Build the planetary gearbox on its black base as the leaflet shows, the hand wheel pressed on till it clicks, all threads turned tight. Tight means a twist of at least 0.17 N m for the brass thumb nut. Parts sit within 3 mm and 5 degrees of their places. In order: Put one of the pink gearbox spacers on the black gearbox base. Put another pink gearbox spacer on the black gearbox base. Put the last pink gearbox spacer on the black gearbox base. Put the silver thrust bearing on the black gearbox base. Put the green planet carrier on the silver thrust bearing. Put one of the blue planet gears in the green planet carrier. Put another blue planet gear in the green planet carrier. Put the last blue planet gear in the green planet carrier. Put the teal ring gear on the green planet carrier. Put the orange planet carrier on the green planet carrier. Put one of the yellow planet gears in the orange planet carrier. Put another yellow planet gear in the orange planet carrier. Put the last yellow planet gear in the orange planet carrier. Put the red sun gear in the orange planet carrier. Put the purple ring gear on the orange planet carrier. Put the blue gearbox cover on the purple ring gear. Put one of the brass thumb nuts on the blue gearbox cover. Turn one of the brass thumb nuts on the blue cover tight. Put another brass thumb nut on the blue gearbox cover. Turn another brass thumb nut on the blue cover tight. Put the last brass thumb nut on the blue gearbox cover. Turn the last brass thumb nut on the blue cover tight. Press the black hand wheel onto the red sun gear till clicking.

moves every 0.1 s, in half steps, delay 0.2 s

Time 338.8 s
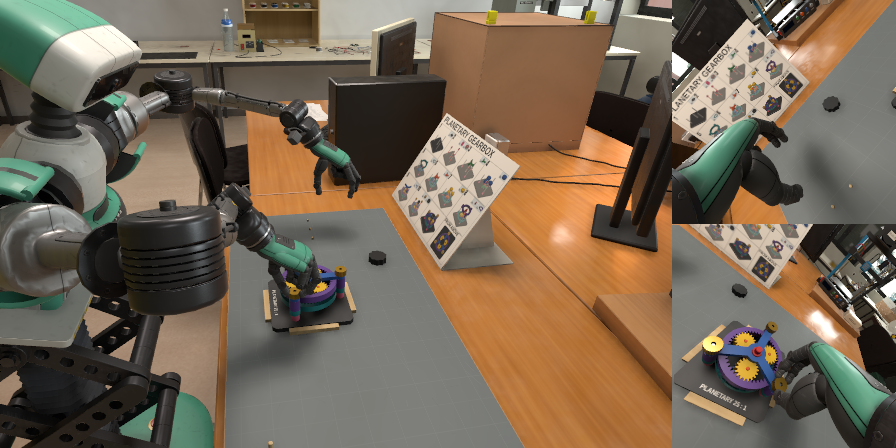C529 R482638430500600500599500513013t514533623i526561624m504562624r490543556l478542551e462563345 L501631525500600501401500512067t515494624i524412625m506413625r490460566l479461560e397574554

R503500501498522501500t514548469i493474488m500475487e509494522
R503498501498514501500t514547471i493476489m500477488
Rt515543475i494478490m500479489
R504500498t516539479i494480491m500480490
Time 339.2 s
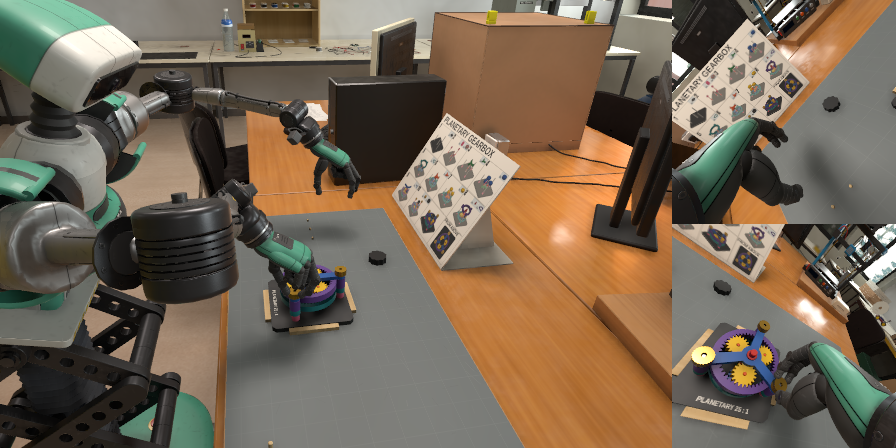C529 R482638430501600500600499498013t511533623i526560624m505563625r490543556l478542551e463563349 L501631525500600501401500512067t515494624i524412625m506413625r490460566l479461560e397574554

Rt515534483i493482492m502485492
Rt515531486i494483493m503488494
Rt514529488i495484494m502489495
R503500501500502500500t514528488i495484494m501490495
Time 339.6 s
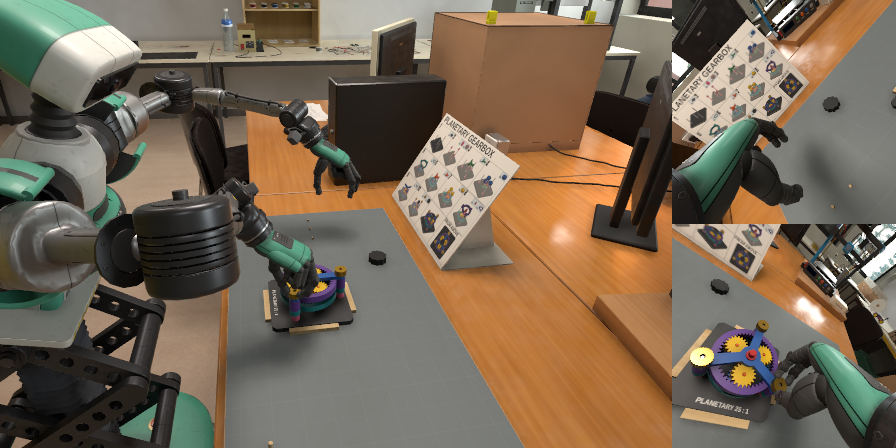C529 R482638430500600500600500496013t512533623i525562625m504561624r490543556l478542551e464563350 L501630525500600501401500512067t515494624i524412625m506413625r490460566l479461560e397574554

R503502501501510502500m501491496
R501504502501518502500t513530487
R502504504500524500500t513535484i497481492m500490495
R502504504500526500500t513537482i497480491m499489494
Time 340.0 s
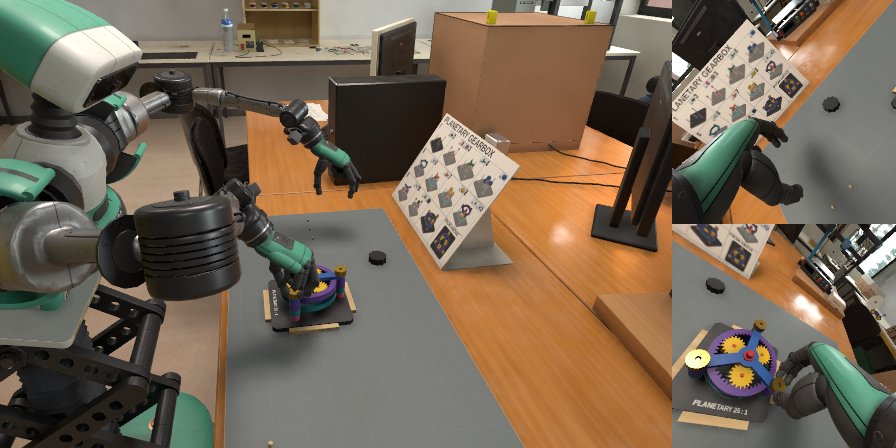C529 R482638430500600500600500492015t514531624i523563625m506560624r490543556l478542551e464563351 L501630525500600501401500512067t515494624i524412625m506413625r490460566l479461560e397574554

R502504504500528500500m499488495
R502502504501530502500t515539480i498479491m499487494e508500534
R502502504499530503500t516542477i499478491m500486493
R501502502498528501500t517543476i498477490m500484492
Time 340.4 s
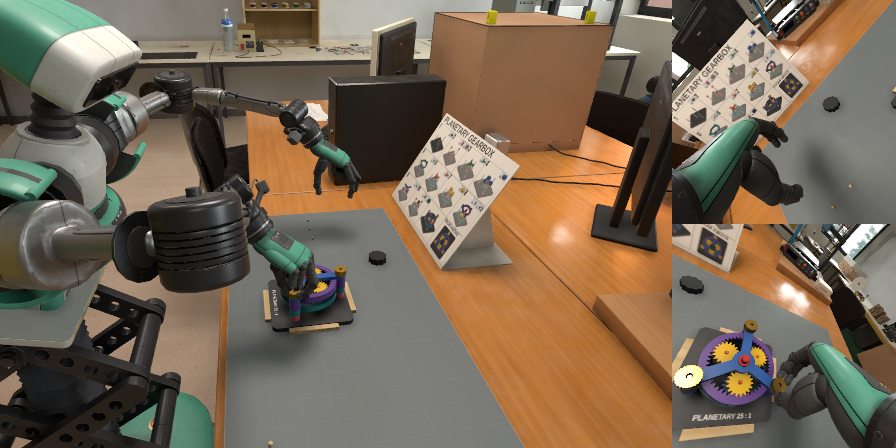C529 R482638430501600500597499474014t511532624i522563625m506560624r490543556l478542551e465564355 L501631525500600501401500512067t515494624i524412625m506413625r490460566l479461560e397574554

R502502504500520500500i497477490
Rt518541477m499484492
hold
Rt517539479m499490495
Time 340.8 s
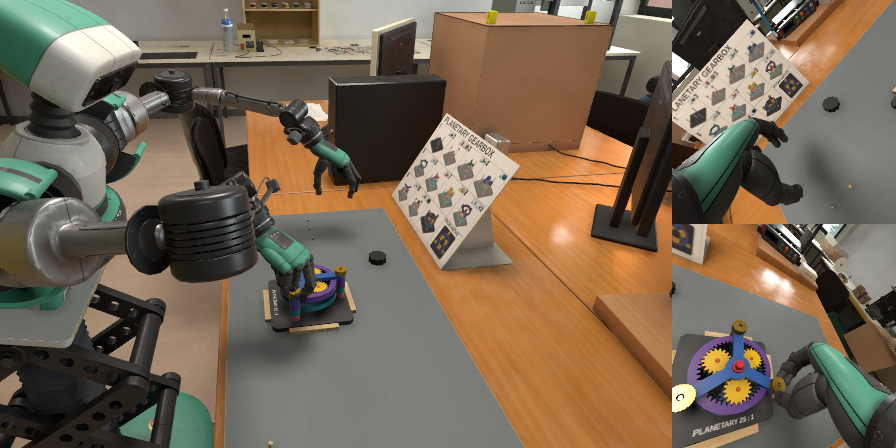C529 R482638429501600500591499458013t511533623i523562625m507559624r490543556l478542551e467564360 L501631525500600501401500512067t515494624i524412625m506413625r490460566l479461560e397574554

Rt516537481m499493497
R505502511t515535483i494479491m499495498
Rt513526489i495484494m499497498
Rt505509498i498495499m500499500
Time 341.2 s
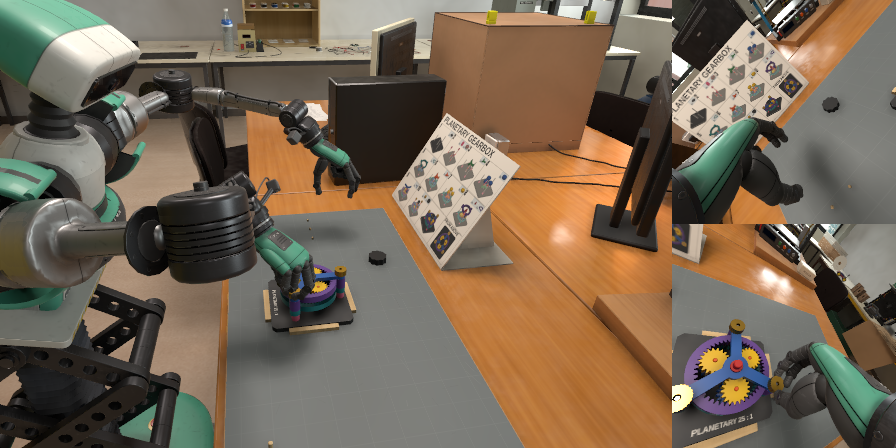C529 R482638429501600500591499458011t513533623i526563625m506556623r490543556l478542551e467564360 L501630524500600501401500512067t515494624i524412625m506413625r490460566l479461560e397574554

Rt500499500i501500500m501500500
Ri502501500m501501500
Rt501499500i501501500m501502500
Rt502499500i501502500m501503500
Rt503495500i500505500m501507501r500499501l500499501
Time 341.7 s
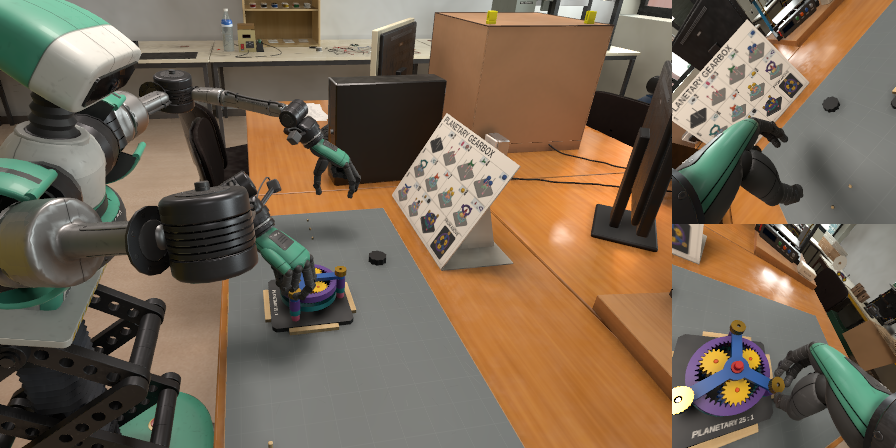C529 R482638429501600500591499458016t511530624i526564625m506557623r490543556l478542551e467564360 L501630525500600501401500512067t515494624i524412625m506413625r490460566l479461560e397574554

Rt504491500i499508500m500513501r500499502l500500503
Ri498505500m500516502r500498506l500499504
Rt501497500i498503500m500509501r500499504l501498506
Rm500502501
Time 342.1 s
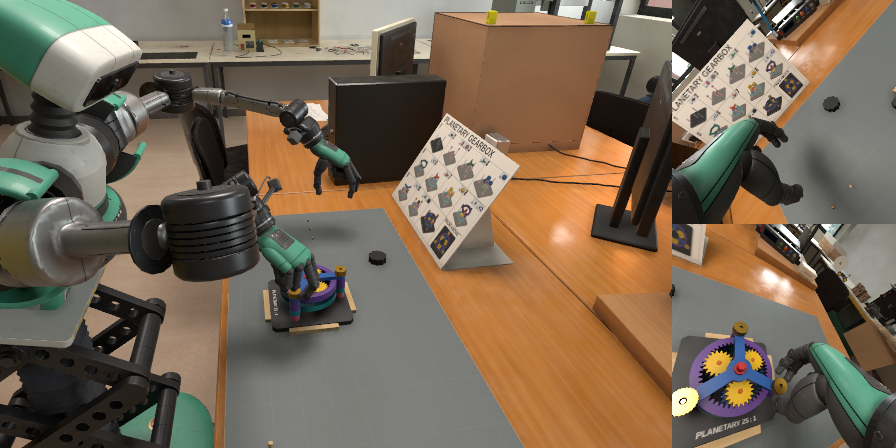C529 R482638430501600500591499458032t515523624i526571625m507568624r490542558l478542553e467564361 L501631525500600501401500512067t515494624i524412625m506413625r490460566l479461560e397574554

Ri499500500m500498501r500498503l500500502
Rm500498500r500498503l500500502
Rr500499503
hold
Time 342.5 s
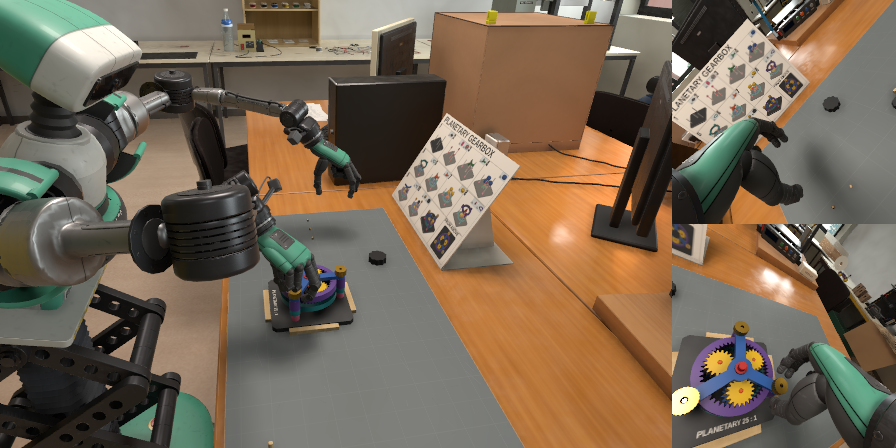C529 R482638430500600500591500458036t515521624i524572625m507573626r490539563l478540558e467565361 L501631525500600501401500512067t515494624i524412625m506413625r490460566l479461560e397574554

Rr500501501
Rr500501501l501499501
Rr500501501
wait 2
R497498499500476500500
R497498499500452500500
R497498497500440500500
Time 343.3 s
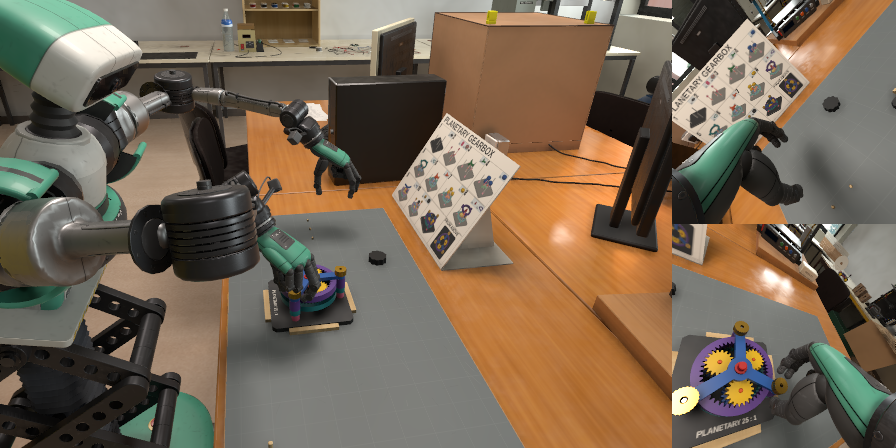C529 R482638430500600500591500458035t515521624i524572625m507572625r490540566l479539560e467565360 L501631525500600501401500512067t515494624i524412625m506413625r490460566l479461560e397574554

R499500498500444500500e482490447
R500500500502464499500
hold
hold
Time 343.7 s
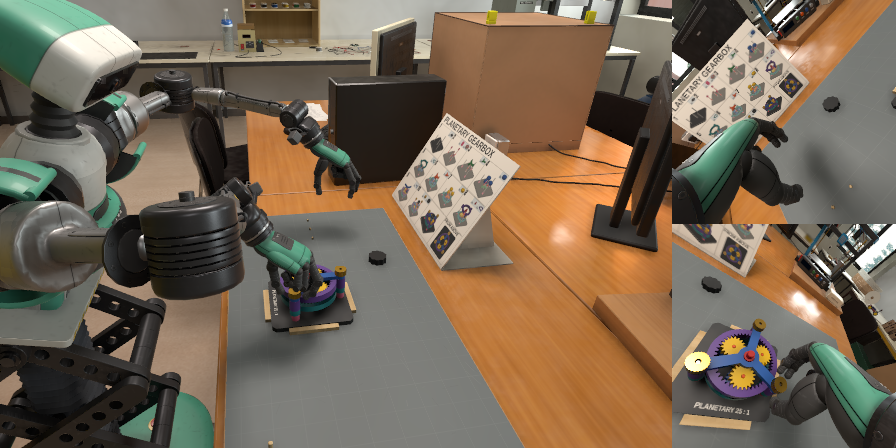C529 R482638430500600500600500494035t515521624i524572625m507572625r490540566l479539560e464563351 L501631525500600501401500512067t515494624i524412625m506413625r490460566l479461560e397574554

hold
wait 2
Rt500502500i500497500m500498500
Rt500507500i500491500m500492500
Rt500511500i500490500m500489500
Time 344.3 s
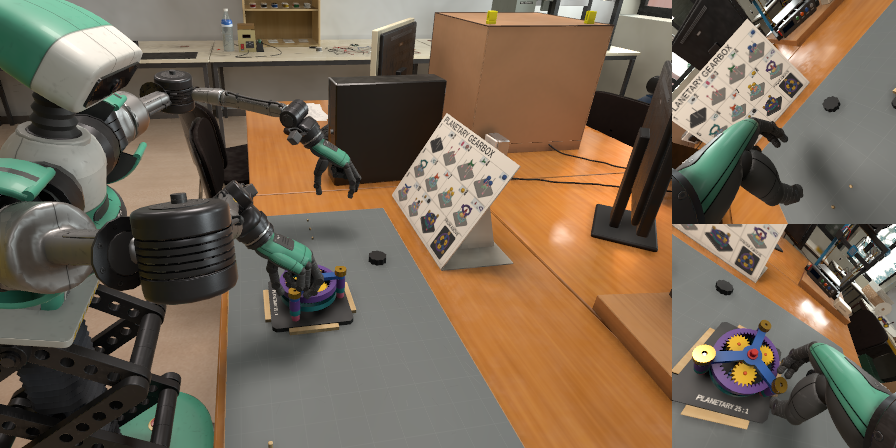C529 R482638430500600501600500500035t515521624i524572625m507572625r490540566l479539560e463563349 L501631525500600501401500512067t515494624i524412625m506413625r490460566l479461560e397574554

Ri500494500m500495500
Rt500503500i500499499m500498500
Rt501507498i499494498m499495498l500500499
Rt503525490i497485495m499486494r500501498l500500498
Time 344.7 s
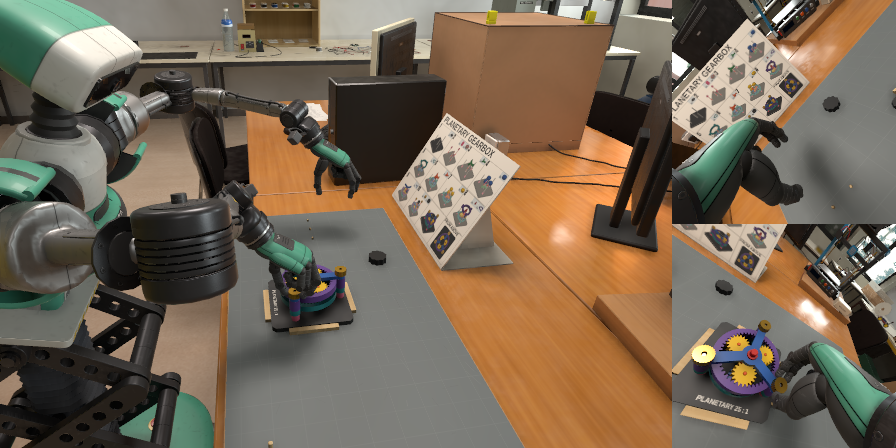C529 R482638430500600501600500500019t515529624i524564626m507564626r490540566l479539560e463563349 L501631525500600501401500512067t515494624i524412625m506413625r490460566l479461560e397574554

R498500501500502500500t505540480i496477491m499479489r500500497l501500497
R498498501500514500500t506543476i496475489m499478488r500500497
R500498500500528500500i496475489m498476488r500500497l501500497
R499498498498534501500t508541477m498477488r500500497
R499498498498536501500t509539480i500476490m500480490r500500497l500500498
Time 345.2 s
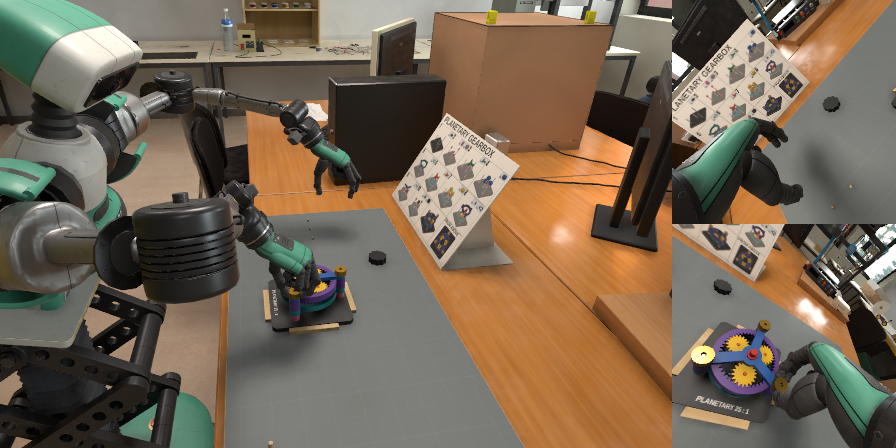C529 R482638430500600501600500497016t513532624i523562625m507563625r490540563l479539557e464563350 L501631525500600501401500512067t515494624i524412625m506413625r490460566l479461560e397574554

R500498500500536500500t509534484i499480492m502484492r500500497l500500498
R501498502500534500500t508527488i495484494m503489495l500501498e509500531
R502498504500522500500t508520493i492488496m503492497r500501497l500501498
Rt508513496i495489497m501496498l500501498
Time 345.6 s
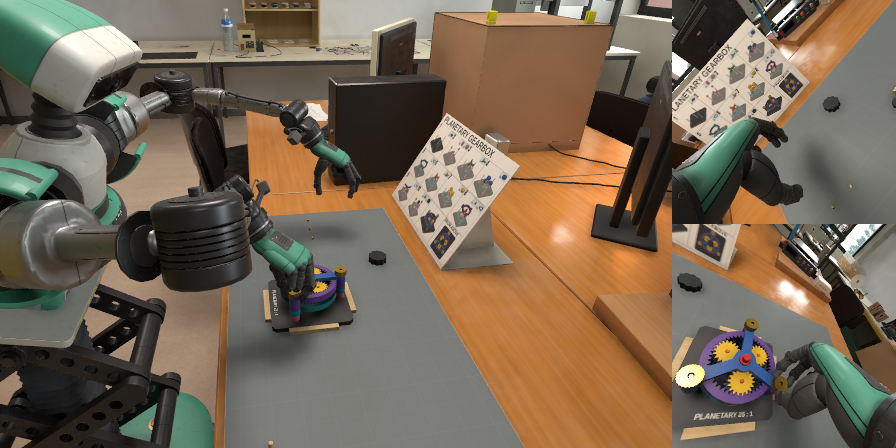C529 R481638430500600500596500472010t512534623i530559625m503559624r490540560l479539554e466565357 L501631525500600501401500512067t515494624i524412625m506413625r490460566l479461560e397574554

Rt508510497i497490497m501497499
Rt508507498i497491497m501499499r499501499l500501499
hold
Rt507514496i497487496m500496498r499502499l500501500
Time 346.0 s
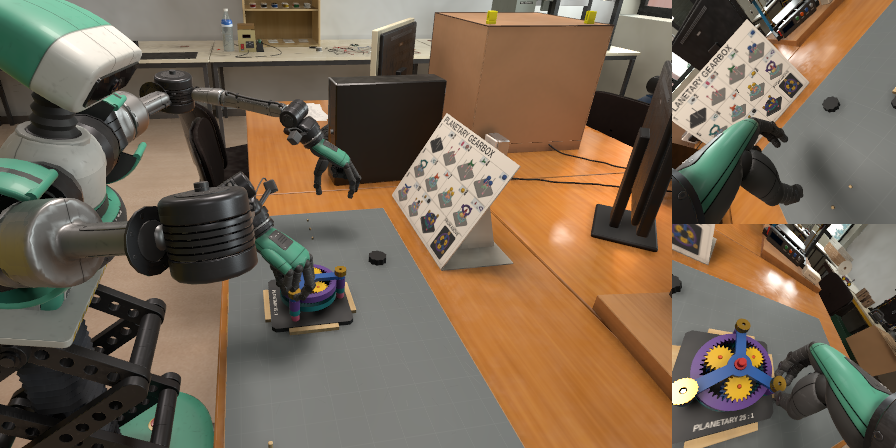C529 R481638430500600499593500462015t512532623i525563626m505560624r491541557l479540552e467564359 L501631525500600501401500512067t515494624i524412625m506413625r490460566l479461560e397574554

Rt504514496i497489497m500495498r500501500 L502500499
Rt500505499i499496499m500498500 L508504488
R502496504t499499500i500501500m500501500r500499500l500499500 L520510474
Rt500498500i500501500r500499500 L536518452
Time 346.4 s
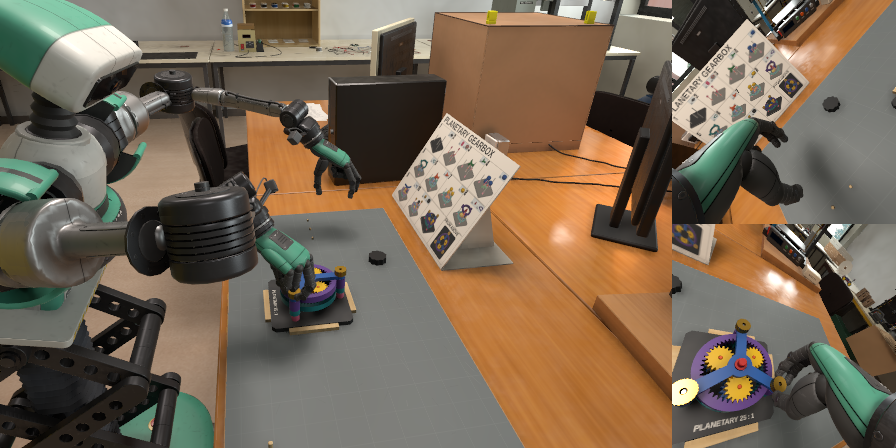C529 R482638430500600499593500462015t515531624i525563626m505560624r490542556l478541551e467564359 L501631525500600501401500512067t515494624i524412625m506413625r490460566l479461560e397574554

R502496504t500498500i500502500m501502500 L549524436
R502484499t500498500i500502500m500502500 L557528424
R501470493t500495500i500507500m500506500r500500501l501500501 L561532418
R506466478500490500500t501494501m500507500r500498503l501500503 L561532413
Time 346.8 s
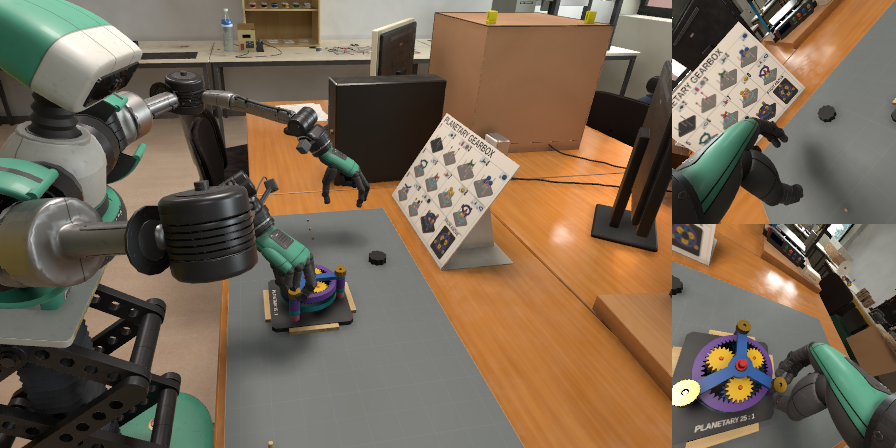C529 R482638430500600500593500462020t513529624i525565626m505563625r490541556l478541551e467564359 L508634516500600501401500512067t515494624i524412625m506413625r490460566l479461560e406574551

R512474467500478500500t501496500i499503499r500499506l501499503 L560532416e580504442
R517484458500462500500t501498500l501499506 L556534422
R520492455500450500500m501501500r500500503l500499504 L550534433
R522496449500446500500r500500502l500500504e447508396 L530538457
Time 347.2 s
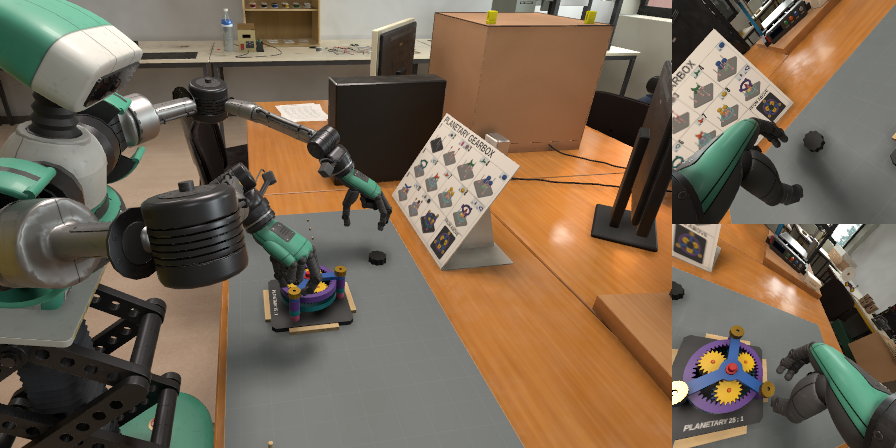C529 R483632427500600500595500469032t514523624i524571626m506570625r490540560l478540554e464562352 L521641499499600501401499512067t515494624i524412625m506413625r490460566l479461560e423576541

R525496446500446500500r500500502l500500502e438510398 L514534481
R524496444500444500500r500500502e429518404 L503522497
R525494442500444500500r500500502
R525494442500444500500
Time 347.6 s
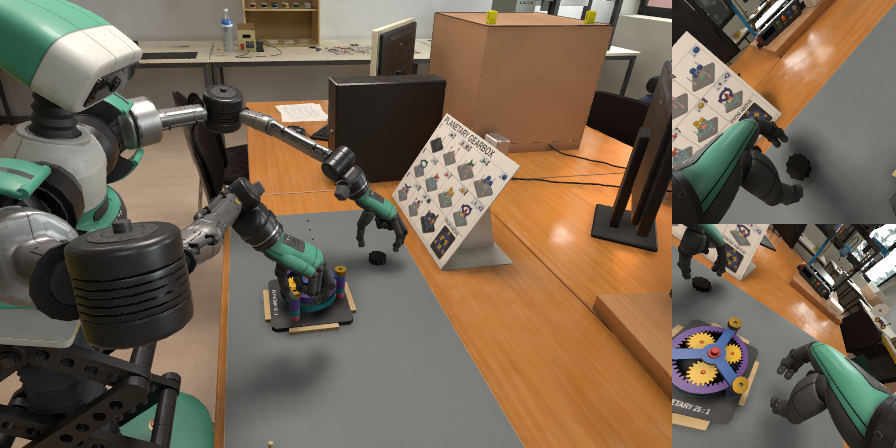C529 R488631416500600500600501506033t514523624i524571625m506571625r490540564l478539559e454563332 L528649489500600501401500512067t515494624i524412625m506413625r490460566l479461560e432579532

R525498442500446500500
R528498443500446500500 L501500502
R528496443500444500500
R525496446502446499500
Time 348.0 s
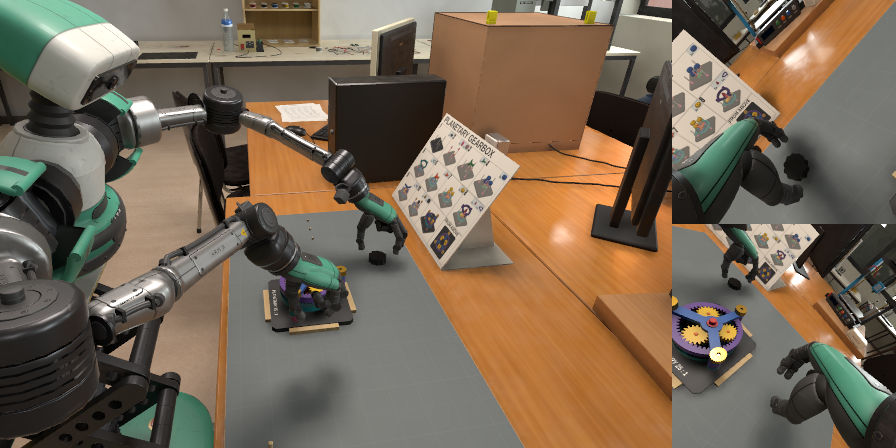C529 R493631404499600500589501545033t514523624i524571625m507571625r490540566l478539559e439568316 L528650489500600501401500512067t515494624i524412625m506413625r490460566l479461560e432579532

R523496451501452497500
R517498463499464498500
R511498476500476500500
R504498490500486500500
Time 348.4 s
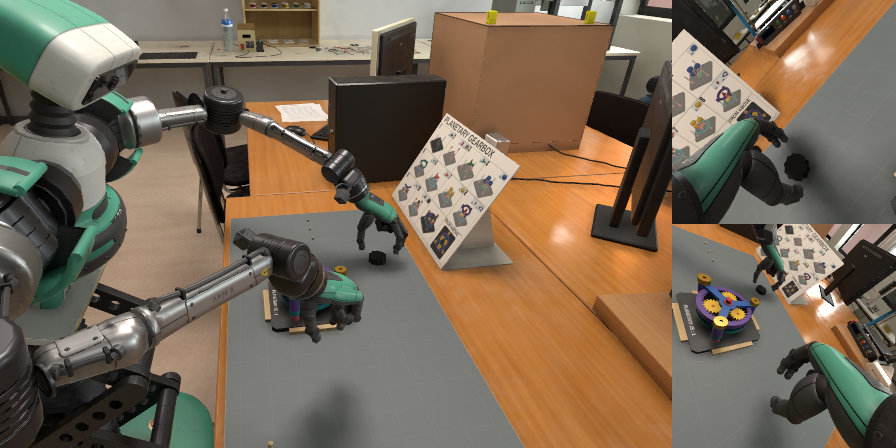C529 R498630393499600500567500574033t514523624i524571625m507571625r490540566l478539559e430572310 L528650489500600501401500512067t515494624i524412625m506413625r490460566l479461560e432579532

R501498497
hold
hold
L498512501t500497500i500503500m500503500
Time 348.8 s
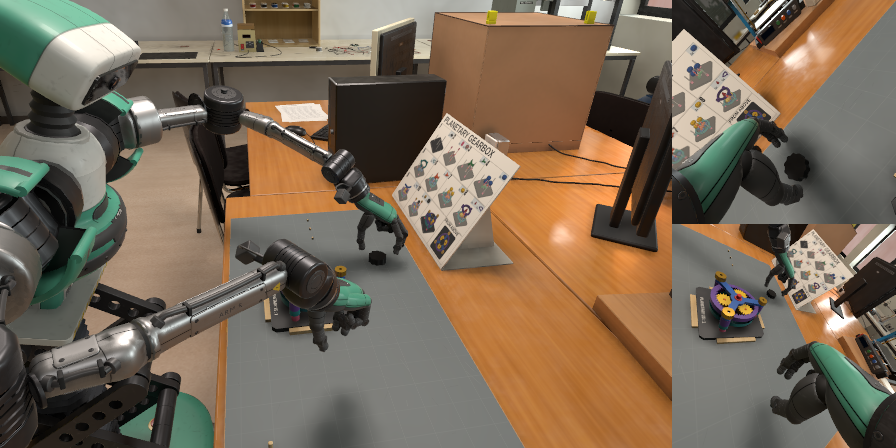C529 R500630390499600501557500582033t514523624i524571625m507571625r490540566l478539559e430573310 L528650489500600501401500512067t515494624i524412625m506413625r490460566l479461560e432579532

L499524503t500495500i500505500m500505500
L499528503t500495500i500505500m500505500
L500524500t500495500i500505500m500505500
Lt500496500i500505500m500505500
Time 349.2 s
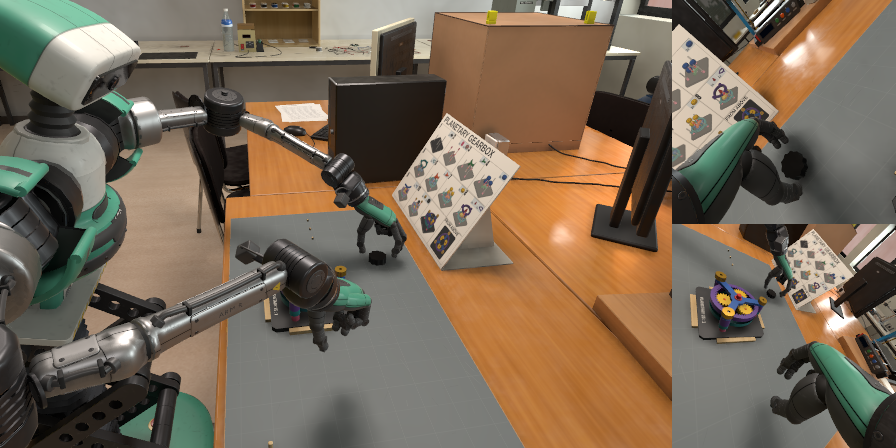C529 R500630390499600500557500582033t514523624i524571625m507571625r490540566l478539559e430573310 L528653489500600501401500512060t515491624i524416625m506416625r490460566l479461560e432580532

L499504498t500496500i500505500m500505500
Lt500496500i500505500m500505500
Lt500496500i500505500m500505500
Lt500496500i500505500m500505500
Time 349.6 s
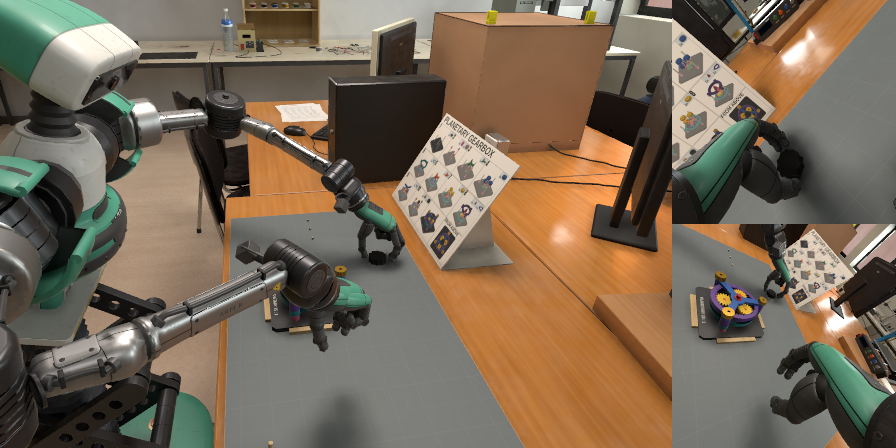C529 R500630390499600500557500582033t514523624i524571625m507571625r490540566l478539559e430573310 L528655489500600501401500512049t515486624i524422625m506422625r490460566l479461560e432582531

Lt500496500i500505500m500505500
Lt500496500i500505500m500505500
Lt500501500i500505500m500505500
Lt500494499i500502499m500502499
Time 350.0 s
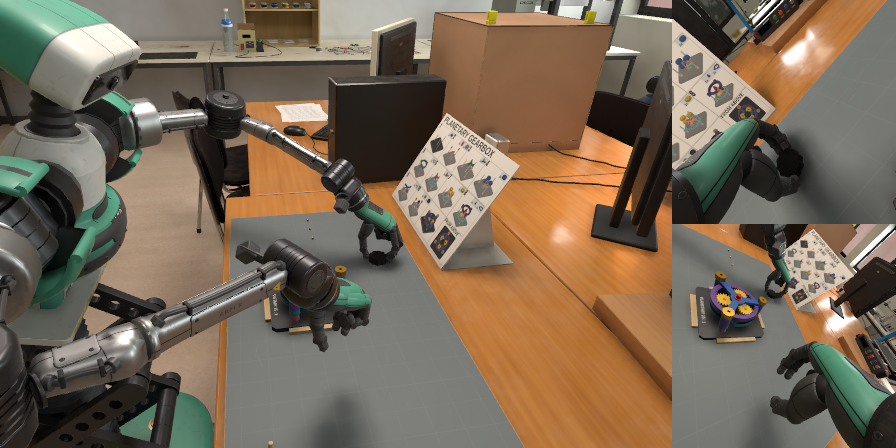C529 R500630390499600500557500582033t514523624i524571625m507571625r490540566l478539559e430573310 L528655489500600501401500512039t515482624i524428625m506428625r490460566l479461560e432582531

L500496500t501486498i499504499m500503498r500500497l500500497
L500482500t501480496i499506498m500505497
L494462496m500507498r500500497l501500497
L475444478500506500500i499510498m500509498r500500497l501499498
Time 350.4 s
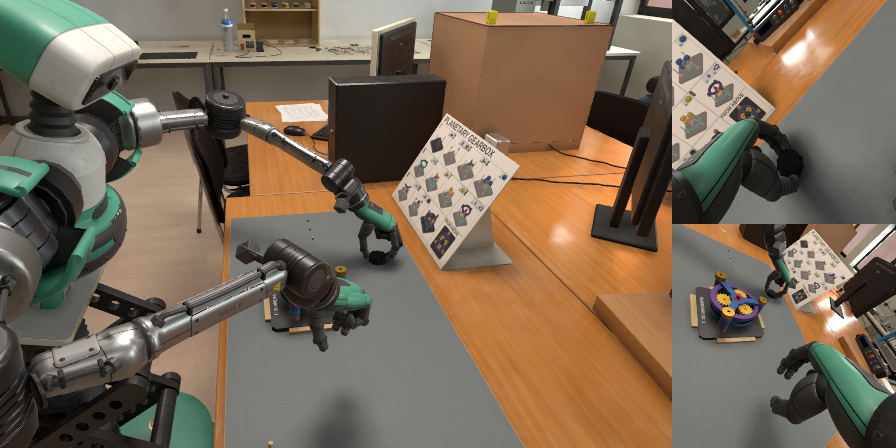C529 R500630390499600500557500582033t514523624i524571625m507571625r490540566l478539559e430573310 L528655489500600501401500512037t515481624i524429625m506429625r490460564l479461558e432582531

L455436456500512500500l501499498
L441434438500516500500t501489498i499507499m500506498r500500497l500500498e484462518
L431440429500516500500t501487498i499508499m500507498r500500497l500500498
L426450423501518502500t501485497l500500498
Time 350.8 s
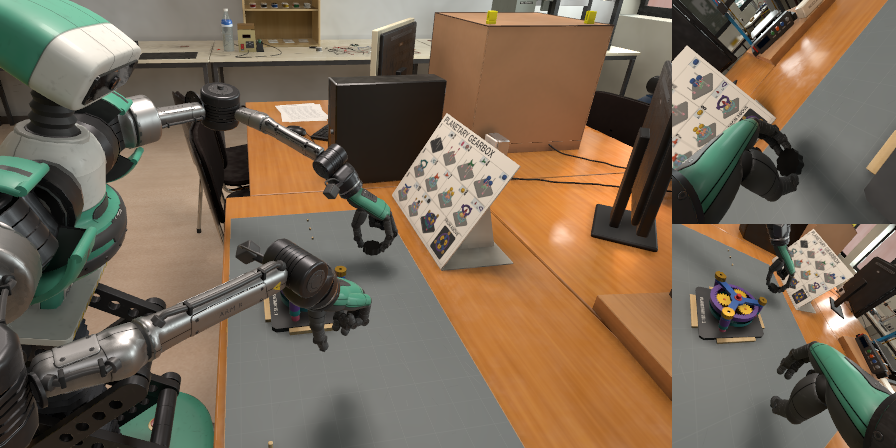C529 R500630390499600500557500582033t514523624i524571625m507571625r490540566l478539559e430573310 L522644483501600501402501518036t515480624i524429625m506429625r491460561l479460555e430578534

L423460422499520503500t501482497i499509498m500508498r499499498l500499498
L420476419499520503500l500499498
L420490419498520501500r500499498e501488497
L422498418500520500500r500499499l500499499
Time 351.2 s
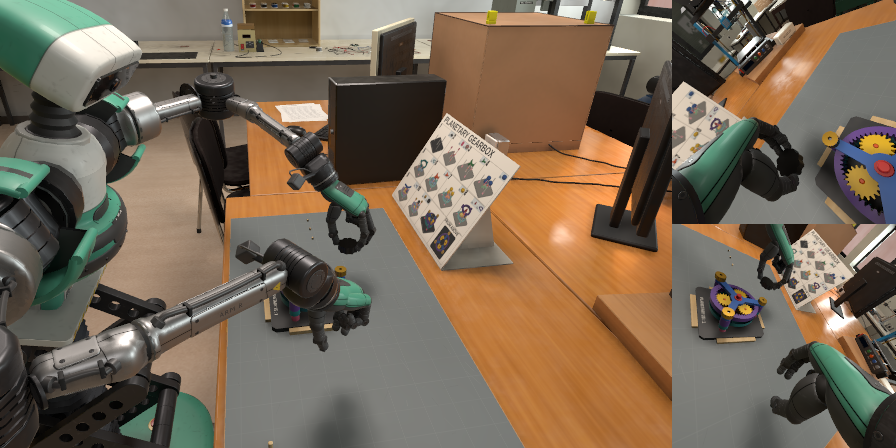C529 R500630390499600500557500582033t514523624i524571625m507571625r490540566l478539559e430573310 L507634467501600501405501530036t515480624i524429626m506430625r490460558l479459552e427572537

L428500426501520502500
L445502443499514503500
L466504465498510501500r500498499
L482504484t501488497i499507498m500506498
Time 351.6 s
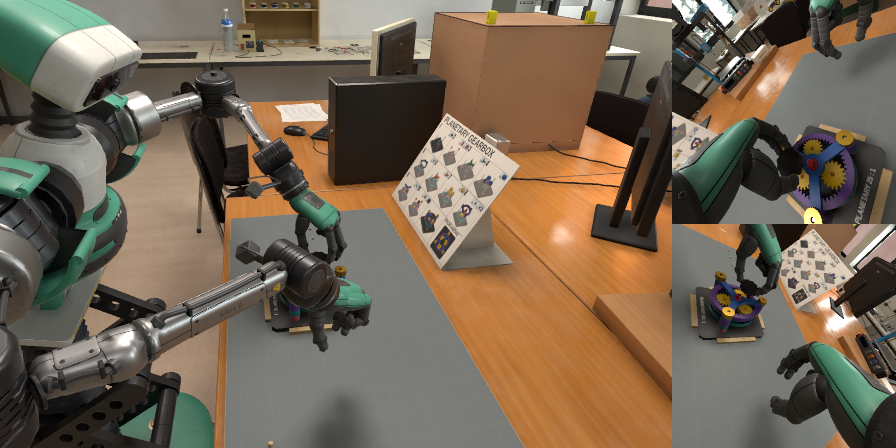C529 R500630390499600500557500582033t514523624i524571625m507571625r490540566l478539559e430573310 L491633451501600501410500544036t515480625i524429625m506430625r490459557l478458551e428570536

hold
Lt501488498
Li499506499
hold
